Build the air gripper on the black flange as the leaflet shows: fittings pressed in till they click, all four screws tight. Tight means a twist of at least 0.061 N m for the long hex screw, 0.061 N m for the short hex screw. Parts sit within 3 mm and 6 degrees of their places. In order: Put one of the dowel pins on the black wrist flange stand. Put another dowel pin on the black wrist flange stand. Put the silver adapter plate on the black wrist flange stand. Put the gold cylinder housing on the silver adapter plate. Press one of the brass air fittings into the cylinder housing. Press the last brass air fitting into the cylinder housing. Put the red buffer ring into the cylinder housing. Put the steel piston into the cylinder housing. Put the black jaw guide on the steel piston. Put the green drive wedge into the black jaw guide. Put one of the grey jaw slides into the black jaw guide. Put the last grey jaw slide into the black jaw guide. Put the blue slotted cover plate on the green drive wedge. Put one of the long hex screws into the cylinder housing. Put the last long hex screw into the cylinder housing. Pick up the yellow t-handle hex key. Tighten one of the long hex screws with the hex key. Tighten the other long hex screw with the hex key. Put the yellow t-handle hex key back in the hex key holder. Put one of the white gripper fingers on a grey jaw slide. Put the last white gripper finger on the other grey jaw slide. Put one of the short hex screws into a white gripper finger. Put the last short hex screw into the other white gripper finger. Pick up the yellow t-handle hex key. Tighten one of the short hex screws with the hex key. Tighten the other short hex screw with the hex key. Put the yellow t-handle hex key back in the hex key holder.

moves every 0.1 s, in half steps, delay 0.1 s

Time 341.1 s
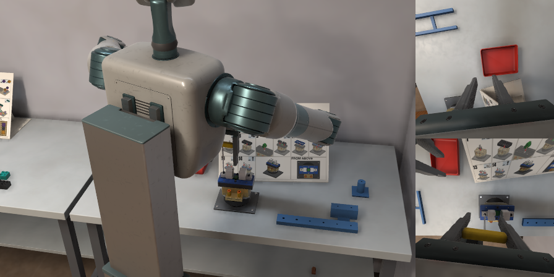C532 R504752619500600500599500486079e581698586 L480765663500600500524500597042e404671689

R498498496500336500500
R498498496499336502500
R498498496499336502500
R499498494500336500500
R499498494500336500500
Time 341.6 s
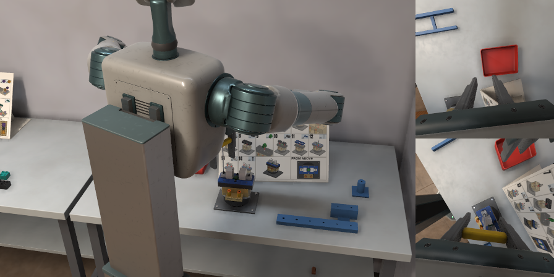C532 R504752618500600501546499589079e584684592 L480765663500600500524500597042e404671689

R499498494500336500500
R499498494498336499500
R499498494498336499500
R502498494500336500500
R502498494500336500500
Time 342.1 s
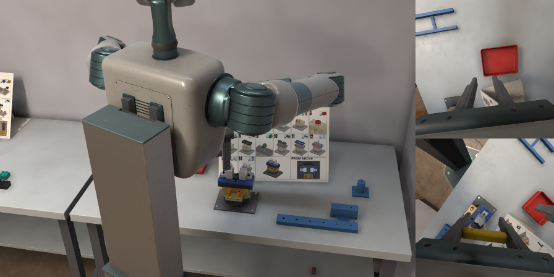C532 R503752618500600500449500586079e584672597 L480765663500600500524500597042e404671689

R504498495500336500500
R504498495498336499500
R504498495498338499500
R502498497498342499500e490438520
R504498498500344500500
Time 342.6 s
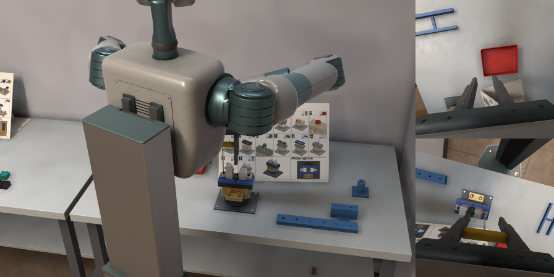C532 R504752617500600500400500493079e583660601 L480765663500600500524500597042e404671689

R504498498500346500500
R504504498500382500500
R502508497
R500508497500508500500
R498506496500574500500
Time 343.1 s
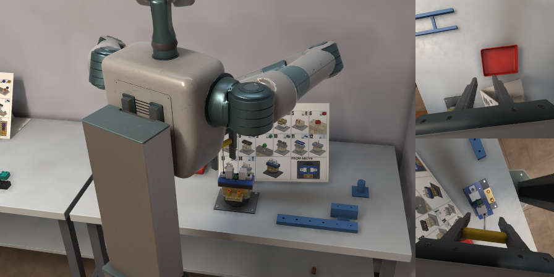C532 R504753618500600500427500431079e581654603 L480765663500600500524500597042e404671689

R498502496502624501500
R497500498502648501500
R497500498502660501500
R497500498502662501500e510558480
R497502498502664501500
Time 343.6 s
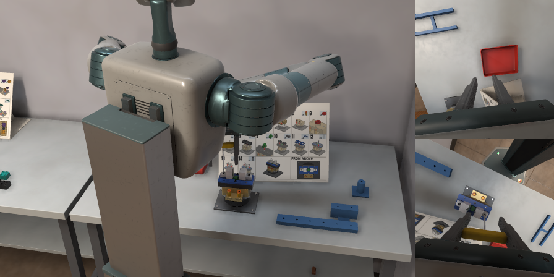C532 R504753617500600500402500519079e584664600 L480765663500600500524500597042e404671689

R498502499502664501500
R498502499502664501500
R498502499502664501500
R500502500502664501500
R500502500500664500500
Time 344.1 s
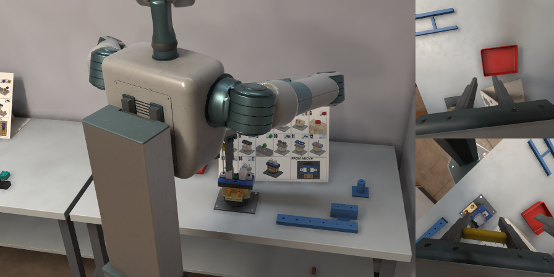C532 R503753618500600500485500599079e584676595 L480765663500600500524500597042e404671689

R500502500500664500500
R500502500500664500500
R503502500502664501500
R503502500502666501500
R503502500502666501500
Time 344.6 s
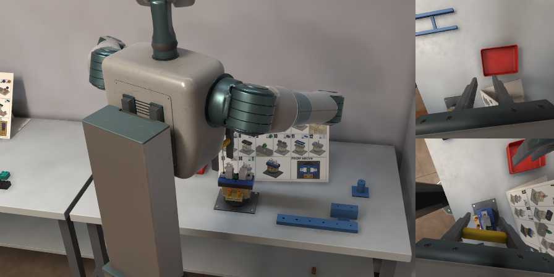C532 R504753618500600500575500566079e583690590 L480765663500600500524500597042e404671689

R502502497502664501500
R502502497500664500500
R502502497500664500500
R502502497500664500500
R502502494500664500500
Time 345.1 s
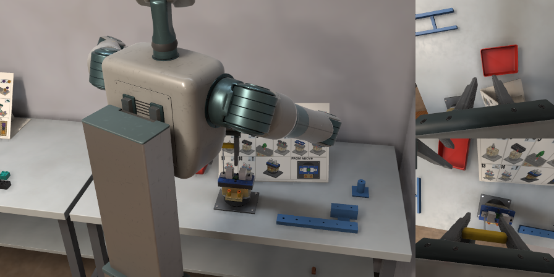C532 R504753619500600500592500460079e579705583 L480765663500600500524500597042e404671689

R502502494503662500500
R502502494503660500500e459570462
R501502496500630500500
R501502496500582500500
hold
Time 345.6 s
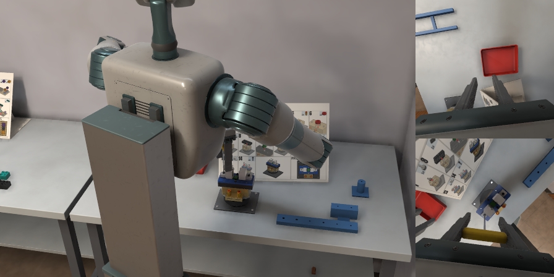C532 R505753618500600500520500402079e571717576 L480765663500600500524500597042e404671689

hold
hold
hold
R500500497
R500494497e506490505
R500488497500492500500e513480513
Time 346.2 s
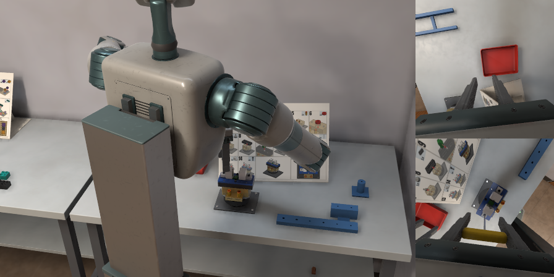C532 R505753618500600500514500401079e571718576 L480765663500600500524500597042e404671689

R498486499500450500500
R498488499500402500500
R498492499500362500500
R498498499499344502500
R498498499499340502500
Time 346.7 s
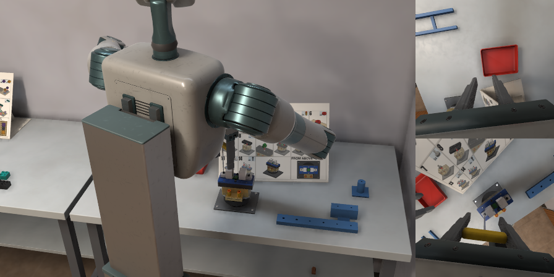C532 R504752618501600500569500428079e577707582 L480765663500600500524500597042e404671689

R498498499499338502500
R498498499499338502500
R498498496499336502500
R498498496500336500500
R498498496500336500500
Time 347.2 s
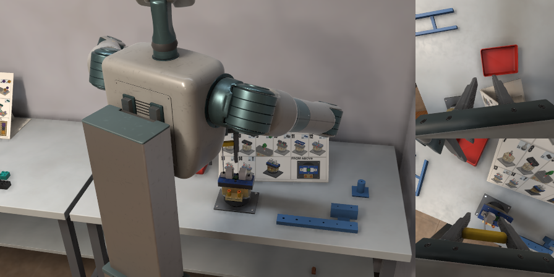C532 R504752619500600500595500530079e582692589 L480765663500600500524500597042e404671689

R498498496500336500500
R499498494499336502500
R499498494499336502500
R501498493500336500500
R499498494500336500500
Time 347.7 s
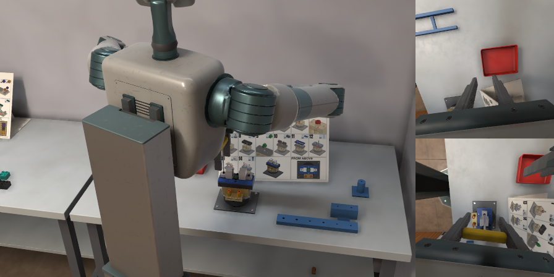C532 R504752618500600500514500599079e584679594 L480765663500600500524500597042e404671689

R501498493500336500500
R501498493498336499500
R502498494498336499500
R504498495500336500500e494434521
R504498495500336500500
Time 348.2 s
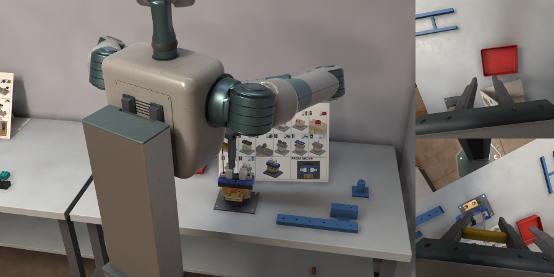C532 R504752617500600500417500556079e584667598 L480765663500600500524500597042e404671689

R504498498500338500500
R502498497500340500500
R504498498500344500500
R504500498500348500500
R502504497500382500500
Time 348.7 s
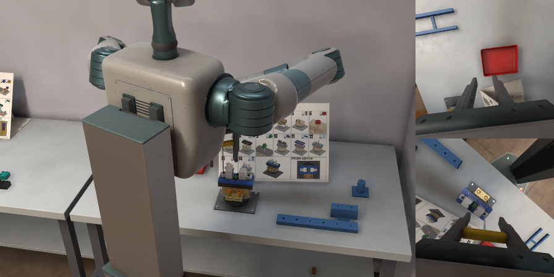C532 R504752618500600500417500444079e582656602 L480765663500600500524500597042e404671689

R501508498501432498500
R500508497501506498500
R500506497500574500500
R500506497500624500500
R498506496499650502500e515556481
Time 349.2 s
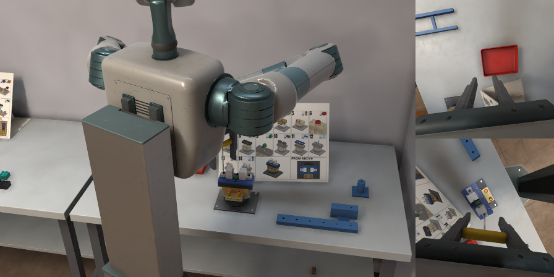C532 R504753618500600500407500464079e582657602 L480765663500600500524500597042e404671689

R498506496500660500500
R498506496500664500500
R498506496502666501500
R497508498502668501500
R497508498500668503500
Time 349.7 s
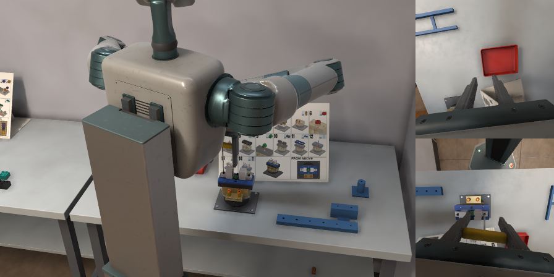C532 R504753618501600501419500558079e584668599 L480765663500600500524500597042e404671689

R498506499500668503500
R498506499500666503500
R498508499500666503500
R500506500502668501500
R500504500502668501500
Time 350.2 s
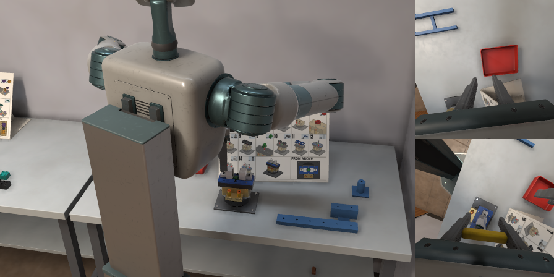C532 R503753618501600500517500599079e584681594 L480765663500600500524500597042e404671689

R503506500502668501500
R503506500502668501500
R503506500502668501500
R502506497502668501500
R502504497502666501500
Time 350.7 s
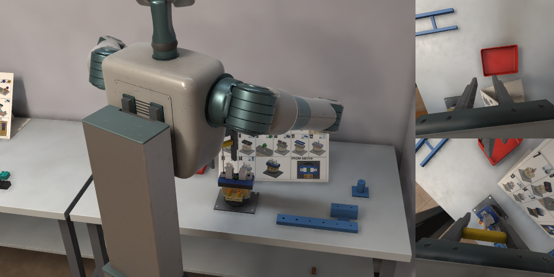C532 R504753619500600500596500527079e582696587 L480765663500600500524500597042e404671689

R504502495503666500500
R504502495500666500500
R504502495500666500500
R502502494500666500500
R502502494500666500500e457572461
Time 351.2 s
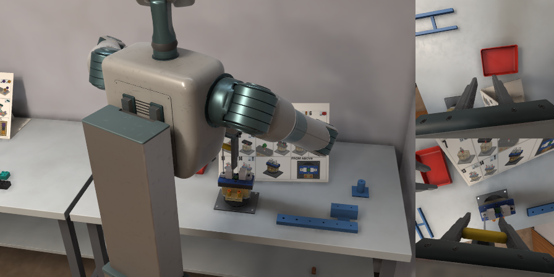C532 R504753618500600500566500425079e575711580 L480765663500600500524500597042e404671689

R502502494500632500500
R501502496500582500500
hold
hold
hold
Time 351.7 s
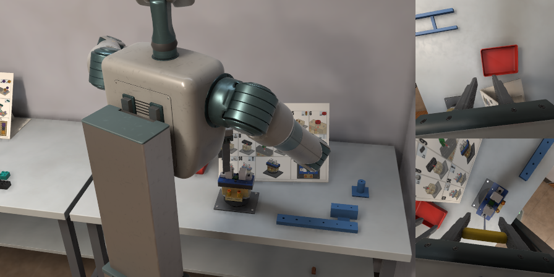C532 R504753618500600500515500401079e571718576 L480765663500600500524500597042e404671689

hold
R500494497e508492503
R500488497502494501500e514482511
R500486497502452501500
R498488499500402500500
R498492499500364500500
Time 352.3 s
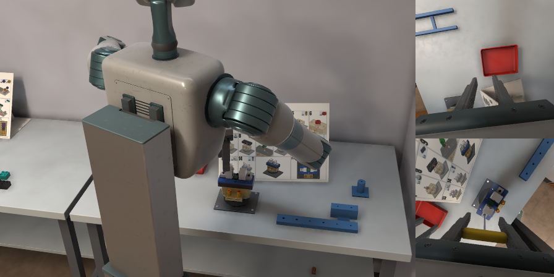C532 R504752618500600500526500403079e574713579 L480765663500600500524500597042e404671689

R498498499500346500500
R498498499499340502500
R500498497499338502500
R500498497499336502500
R498498496500336500500
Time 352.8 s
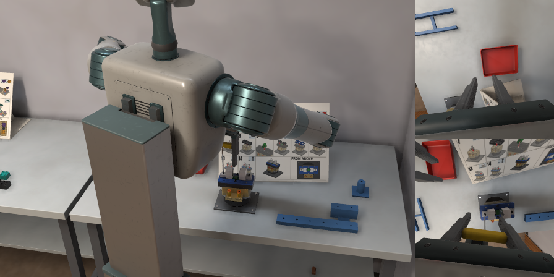C532 R504752619500600500599500486079e581698586 L480765663500600500524500597042e404671689

R498498496500336500500
R497498495500336500500
R498498496500336500500
R499498494499336502500
R499498494499336502500
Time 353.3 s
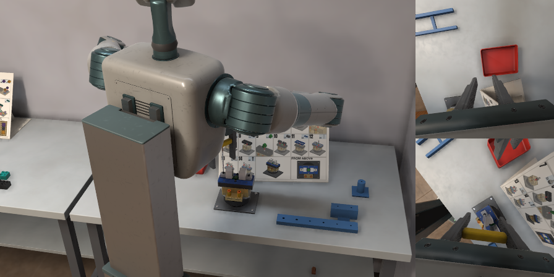C532 R503752618501600501565499576079e584684592 L480765663500600500524500597042e404671689

R499498494498336499500
R499498494500336500500
R499498494500336500500
R502498494500336500500
R502498494500336500500
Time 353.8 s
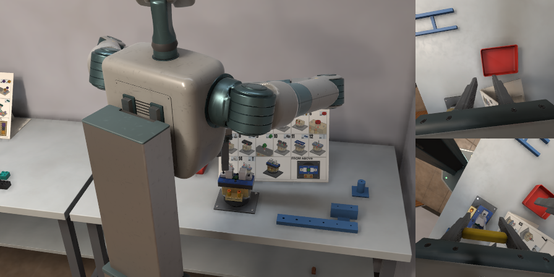C532 R503752618500600500459500591079e584672597 L480765663500600500524500597042e404671689

R504498495498336499500
R504498495498336499500e494434521
R504498495498338499500
R504498498500342500500
R504500498500344500500
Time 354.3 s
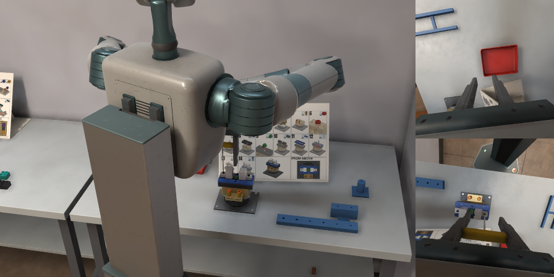C532 R504752617500600500400500504079e583660601 L480765663500600500524500597042e404671689

R504500498500346500500
R502504497500382500500
R502508497
R500508497500508500500
R498506496500574500500
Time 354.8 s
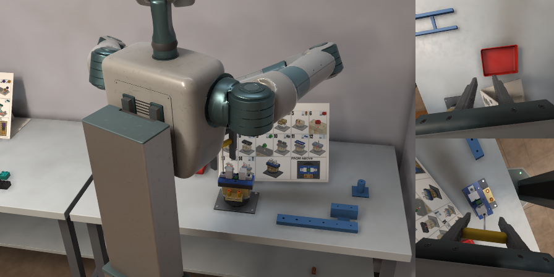C532 R504753618500600500427500432079e581654603 L480765663500600500524500597042e404671689

R498502496500624500500e514542486
R498502496502648501500
R497502498502660501500
R497502498502664501500
R497502498502666501500
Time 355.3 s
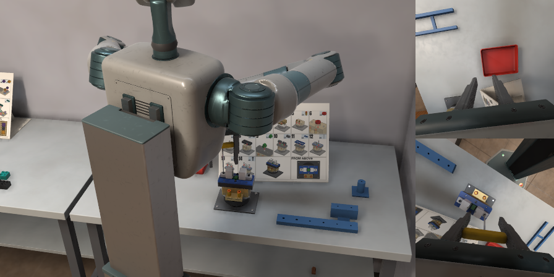C532 R504754617500600500400500507079e583663600 L480765663500600500524500597042e404671689

R498502499502666501500
R498502499502666501500
R498502499502666501500
R500502500502666501500
R500502500502666501500e501564473
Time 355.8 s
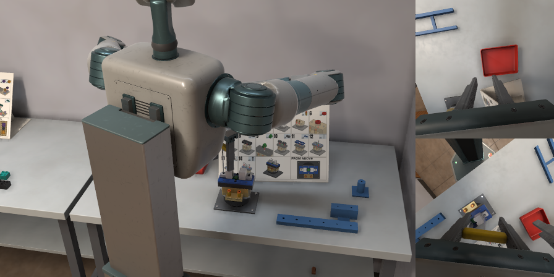C532 R503754618501600500463500593079e584677595 L480765663500600500524500597042e404671689

R500502500502666501500
R500502500502666501500
R501502498502666501500
R503502500502666501500
R503502500502666501500
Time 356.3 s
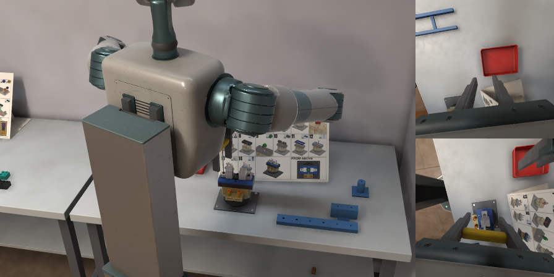C532 R503754618501600500568499574079e583690590 L480765663500600500524500597042e404671689

R504502498502666501500
R502502497502666501500
R502502497502666501500
R504502495500664500500
R504502495500664500500
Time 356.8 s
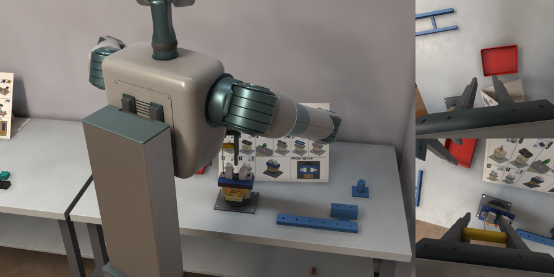C532 R504754619500600500596500471079e578704583 L480765663500600500524500597042e404671689

R502502494502666501500
R502502494502664501500
R502502494502630501500e466556468
R501502496500582500500
hold
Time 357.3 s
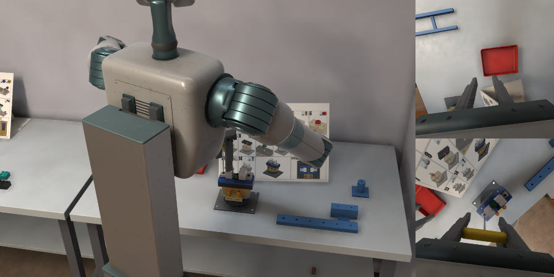C532 R504754618500600500524500403079e571717576 L480765663500600500524500597042e404671689

hold
hold
hold
R500494497
R500490497502490501500e511484509
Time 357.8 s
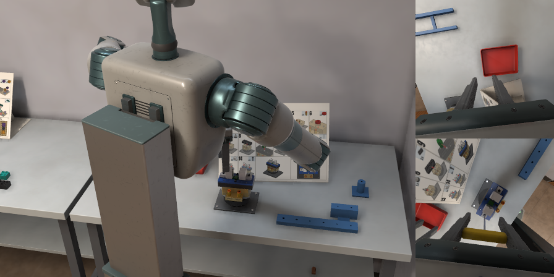C532 R504754618500600500513500401079e571718576 L480765663500600500524500597042e404671689

R500488497500450500500
R498488499500402500500
R498492499500364500500
R498496499499346502500
R498498499499340502500
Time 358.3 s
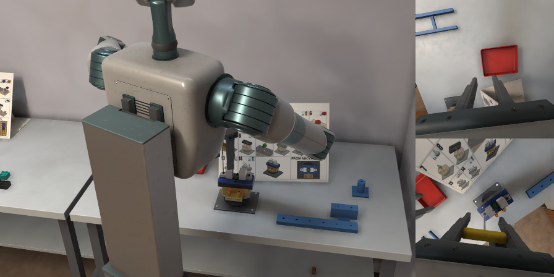C532 R504752618501600500569500427079e577708582 L480765663500600500524500597042e404671689

R498498499499338502500
R498498499499336502500
R497498498499336502500
R498498496499336502500
R497498495500336500500
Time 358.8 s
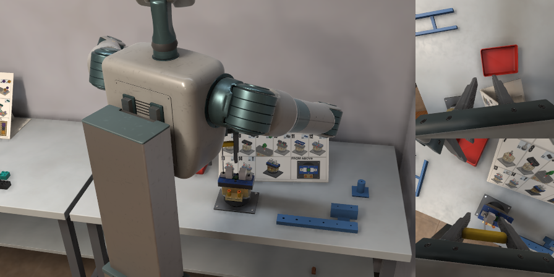C532 R503752619500600500595500530079e582693589 L480765663500600500524500597042e404671689

R499498494500336500500
R498498493500336500500
R499498494500336500500
R499498494499336502500
R499498494499336502500
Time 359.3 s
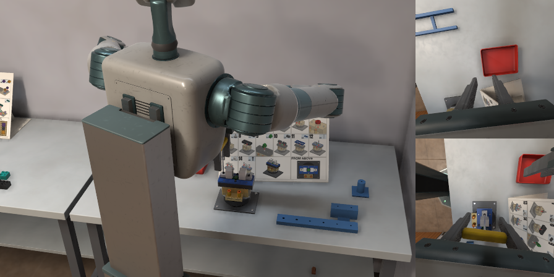C532 R503753618500600501515499599079e584680594 L480765663500600500524500597042e404671689

R502498494498336499500
R502498494500336500500
R502498494500336500500
R502498494500336500500e497434520
R504498495500336500500
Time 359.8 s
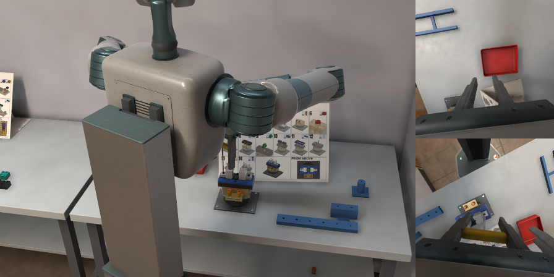C532 R503753618500600500417500556079e584667598 L480765663500600500524500597042e404671689

R504498495500338500500
R504500498498340499500
R504500498498342499500
R504500498500348500500
R501502498500382500500
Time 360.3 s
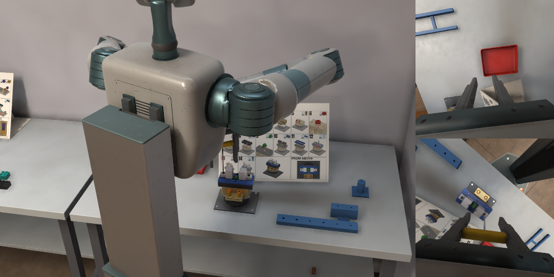C532 R504753618500600500412500452079e582656602 L480765663500600500524500597042e404671689

R502506497500432500500
R501508496500506500500
R498508496502574501500
R498504496502624501500e512546484
R498502496502650501500
